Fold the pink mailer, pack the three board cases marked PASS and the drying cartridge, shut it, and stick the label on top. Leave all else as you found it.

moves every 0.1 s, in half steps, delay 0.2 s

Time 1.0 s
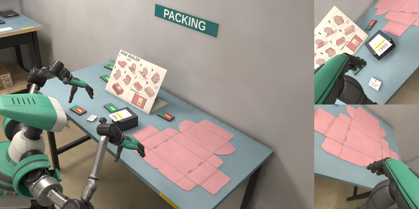C533 R484735503500600500588500547096t515488623i521606624m504606625r487607622l472604602e444736424 L412717591500600500412500452096t515512623i521394624m504394625r487393622l472396602e340711633

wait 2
R500502500
Re495492495 L500502500e494494501
Re490486492 Le490490502
Re487478488 Le486484501
Re485480489 L498502500e486484501
R500502500e485476487 Le484480502
Re482470485 L502502502e482476500
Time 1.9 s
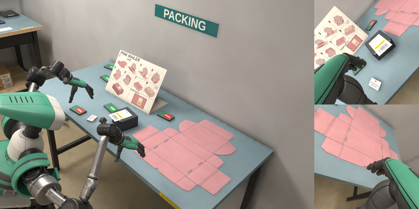C533 R484735503500600500588500547096t515488623i521606624m504606625r487607622l472604602e442734422 L412717591500600500412500452096t515512623i521394624m504394625r487393622l472396602e339709633

R500502500e480466484 Le480472500
Re480464484 Le480470500
Re478458484 Le477466499
Re478456484 Le477466499
Re479456486 Le477464499
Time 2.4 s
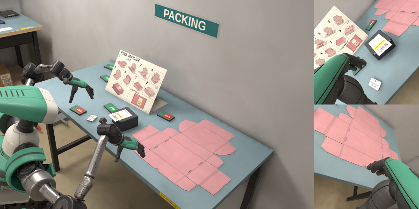C533 R484735503500600500588500547096t515488623i521606624m504606625r487607622l472604602e438726419 L413717591500600500412500452096t515512623i521394624m504394625r487393622l472396602e334703633

Re479452486 Le477462497
Re481454488 Le479464497
R500500500e484460491 Le483468498
Re486460491 Le485466497
Re486456493 Le485464497
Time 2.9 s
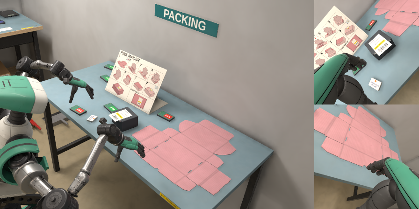C533 R484735503500600500588500547096t515488623i521606624m504606625r487607622l472604602e432715415 L412718591500600500412500452096t515512623i521394624m504394625r487393622l472396602e329694633

R498500498e486454493 Le485462495
Re486458493 Le485462495
Re489460494 L500500502e487466497
Re489458496 Le489464496
R500498500e489454496 Le489460496
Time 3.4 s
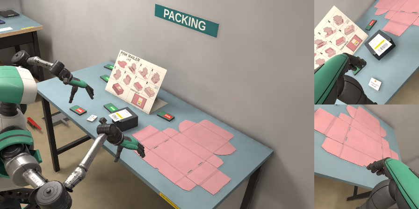C533 R484735503501600500588500548096t515488623i521606624m504606625r487607622l472604602e429704414 L412718591500600500412500452096t515512623i521394624m504394625r487393622l472396602e325685632

Re491452498 Le489458494
Re492458500 Le491462496
Re494460499 L500500500500498500500e493464497
R500498502e494458499 Le495462495
R500498500e496464501 L500498500e495468497
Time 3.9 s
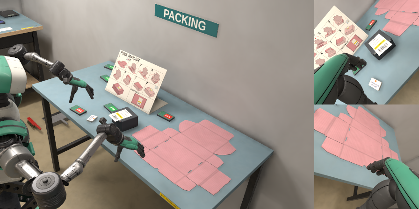C533 R484735503501600500588500548096t515488623i521606624m504606625r487607622l472604602e427693413 L412718591500600500412500452096t515512623i521394624m504394625r487393622l472396602e322675631

R500498498500502500500e496472501 Le497474497
Re496478501 Le498480498
R500498500
Re498486500 Le498488498
hold
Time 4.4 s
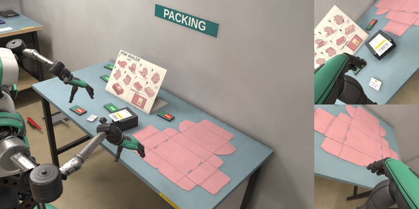C533 R484735503500600500588500547096t515488623i521606624m504606625r487607622l472604602e426685413 L412717591500600500413500452096t515512623i521394624m504394625r487393622l472396602e321668630

Re498488498 Le498488498
hold
hold
hold
R500496500
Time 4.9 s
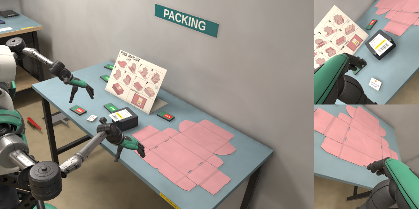C533 R484735503501600500588500547096t515488623i521606624m504606625r487607622l472604602e425682413 L413717591500600500413500452096t515512623i521394624m504394625r487393622l472396602e321666629

L500496500
hold
R498498500502500502500
R495500505505502503500
R488500513510504508500
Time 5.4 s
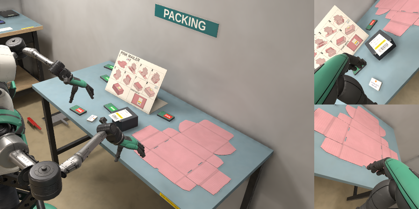C533 R484735503501600500588500547096t515488623i521606624m504606625r487607622l472604602e425683413 L413717591500600500413500452096t515512623i521394624m504394625r487393622l472396602e321666629

R481502525516506515500
R473502535523510521500
R466500542531514528500
R458496552536518535500
R454490559542522542500
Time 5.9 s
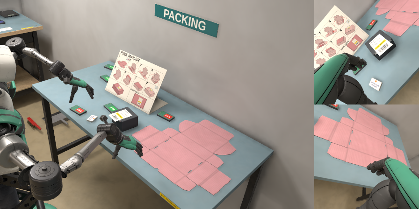C533 R480736508491599510590504543096t515488623i521606624m504606625r487607622l472604602e426683414 L412717591500600500413500452096t515512623i521394624m504394625r487393622l472396602e321666629

R449484565546526551500
R448474569550532559500
R449464573552536568500
R452452572554540578500
R462442568556544586500
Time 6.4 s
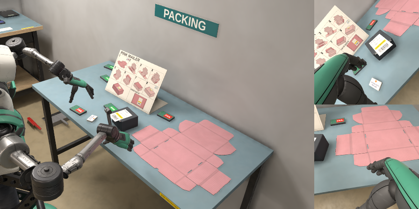C533 R467732524462579549592526530096t515488623i521606624m504606625r487607622l472604602e427685415 L412717591500600500413500452096t515512623i521394624m504394625r487393622l472396602e321666629

R473434563556548594500
R486428558554550605500
R503426549552550613500
R519430539552550622500
R536438525549552628500
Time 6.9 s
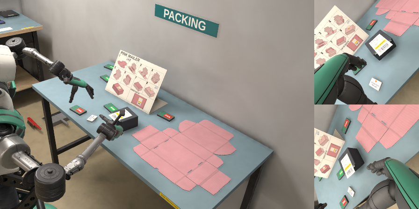C533 R458715543456509589561576522096t515488623i521606624m504606625r487607622l472604602e428688416 L412717591500600500413500452096t515512623i521394624m504394625r487393622l472396602e321666629

R551452515547552637500
R561470505546550641500
R567494495547548645500
R569516487545546648500
R564536482544544650500
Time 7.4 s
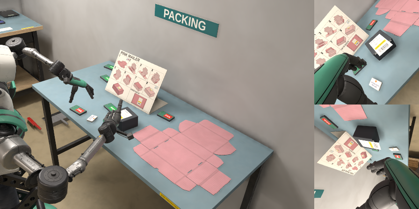C533 R471699549526455586476583550096t515488623i521606624m504606625r487607622l472604602e429693418 L412717591500600500413500452096t515512623i521394624m504394625r487393622l472396602e321666629

R556550477543544646500
R549562473541546640500
R544564470540550633500
R540560469533550622500
R537552465526550607500e500518510
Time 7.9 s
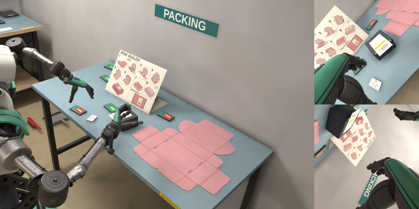C533 R489711543586509551449495586096t515488623i521606624m504606625r487607622l472604602e428700420 L412717591500600500413500452096t515512623i521394624m504394625r487393622l472396602e321666629

R534542460516548591500e500518510
R527534455506544581500e501520512
R518520453497536568500e503514514
R507508456491524559500e505510515
R495498458487514550500e505508513
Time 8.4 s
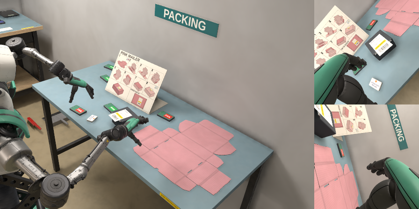C533 R497726532563573525514457589096t515488623i521606624m504606625r487607622l472604602e428705422 L412717591500600500413500452096t515512623i521394624m504394625r487393622l472396602e321665629

R485490462487504544500e505510513
R478486466488498538500e505506513
R473484471491492533500e505504511
R472480474492488528500e504502509
R471480478493486524500e504506509
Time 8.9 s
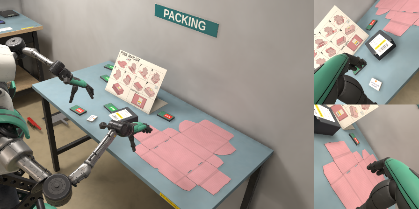C533 R494727522528595511539478589096t515488623i521606624m504606625r487607622l472604602e429707425 L412717591500600500413500452096t515512623i521394624m504394625r487393622l472396602e321665629

R473480481497486521500e504504509
R476482485498486517500e504502507
R481486488499490513500e503500505
R486490493500492508500
R493494495499496504500
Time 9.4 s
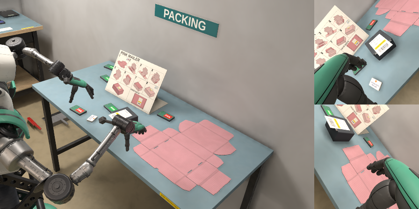C533 R487722516507599509532490594096t515488623i521606624m504606625r487607622l472604602e430708427 L412717591500600500413500452096t515512623i521394624m504394625r487393622l472396602e321665629

hold
hold
hold
Le501514504
Le506534507
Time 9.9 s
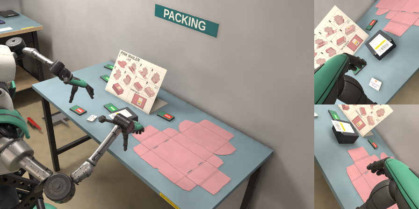C533 R485721515503600508529491595096t515488623i521606624m504606625r487607622l472604602e430708428 L412717591500600500413500452096t515512623i521394624m504394625r487393622l472396602e321665629

Le508550510
Le506554507
Le508554507
Le511548502
L500502498e511552502
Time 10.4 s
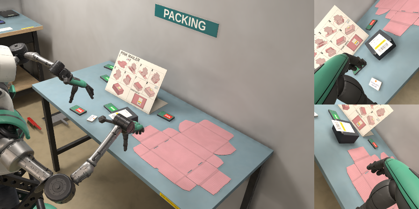C533 R485721515503600508529492595096t515488623i521606624m504606625r487607622l472604602e430708428 L412717591500600500413500451096t515512623i521394624m504394625r487393622l472396602e323674631

L500500498e512556499
L500502498500502500500e512556497
Le513556495
Le515556493
Le518562488
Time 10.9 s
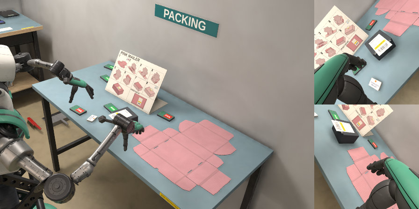C533 R485721515503600508529491595096t515488623i521606624m504606625r487607622l472604602e430708428 L412717591500600500412500452096t515512623i521394624m504394625r487393622l472396602e325687631

Le519564484
Le520566479
Le523570474
Le526572470
Le526568468
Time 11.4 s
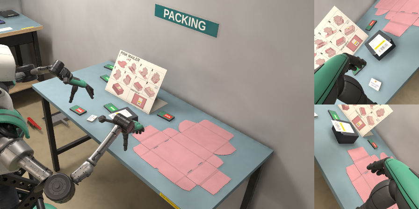C533 R485721515503600508529491595096t515488623i521606624m504606625r487607622l472604602e430708428 L412717591500600500412500452096t515512623i521394624m504394625r487393622l472396602e329702628

hold
hold
hold
hold
L507508513500514498500
L516516525499530496500
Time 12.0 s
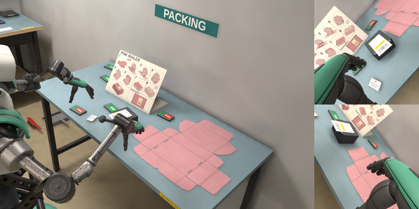C533 R485721515503600508529491595096t515488623i521606624m504606625r487607622l472604602e430708428 L412717591500600500413500452096t515512623i521394624m504394625r487393622l472396602e333714622

L518522533501538494500
L518520533501538494500
L518522533501538496500
L519522531499538496500
L520522533499538494500
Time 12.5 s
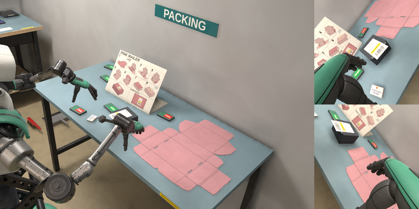C533 R485721515503600508529491595096t515488623i521606624m504606625r487607622l472604602e430708428 L416721597503600500404503473096t515512623i521394624m504394625r487393622l472396602e325715624

L518522533499538494500
L518522533501538494500
L518520533501538494500
L518520533501538494500
L517520531501536494500
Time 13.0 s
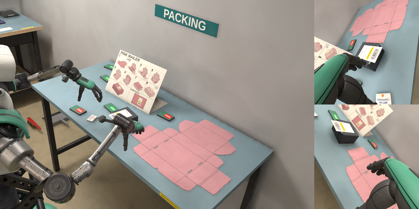C533 R485721515503600508529491595096t515488623i521606624m504606625r487607622l472604602e430708428 L420727605506600499400506506096t515512623i521394624m504394625r487393622l472396602e319715624

L511514520501522496500
hold
L500498500
L500498500500500500500
hold
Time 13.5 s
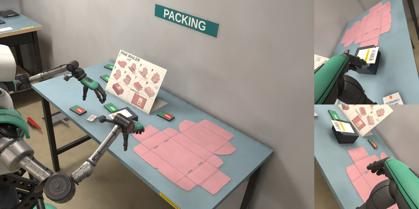C533 R485721515503600508529491595096t515488623i521606624m504606625r487607622l472604602e430708428 L424731610509600497405509529096t515512623i521394624m504394625r487393622l472396602e320716624

L500500500
B501499500
B504494502
B508487504
B512480507
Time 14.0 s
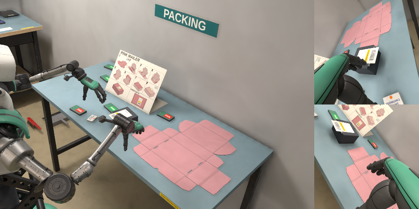C533 R485721515503600508529491595096t515488623i521606624m504606625r487607622l472604602e430708428 L424731610509600497405509529096t515512623i521394624m504394625r487393622l472396602e320716624

B516473509
B520467511
B524460513
B527455515
B531450517
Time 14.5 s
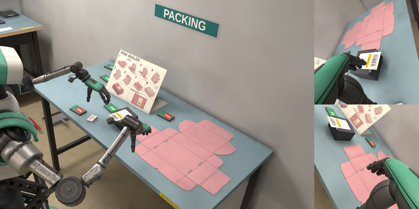C533 R495721513503600508527491596096t515488623i521606624m504606625r487607622l472604602e443708424 L432731606509600497404510526096t515512623i521394624m504394625r487393622l472396602e328716617

B534446518
B536442519
B538439520
B539437521
B541435522
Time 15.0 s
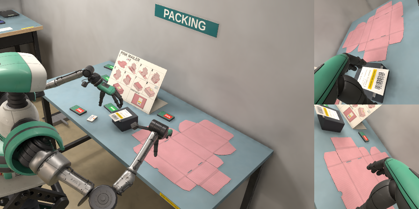C533 R520721508502600508521491597096t515488623i521606624m504606625r487607622l472604602e473708416 L452731598509600498403509521096t515512623i521394624m504394625r487393622l472396602e347716602

B541434522
B541434522
B540435522
B540436522
B539438521
